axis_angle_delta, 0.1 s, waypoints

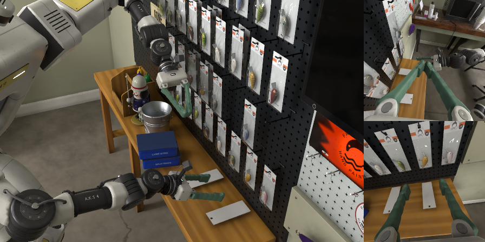R 756 192 173, 64 64 -43, 71 -70 0, 85. L 631 276 398, 61 -61 -50, -70 -71 1, 0. Camera 989 -729 1093, -29 77 -56, 94 35 0

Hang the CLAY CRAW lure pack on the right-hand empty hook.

right position: 0.0 0.0 -2.1; rotation: -0.20 -0.93 0.30 0.2
left position: 0.0 0.0 -2.1; rotation: 0.92 -0.36 0.14 0.6; gripper: 0.0
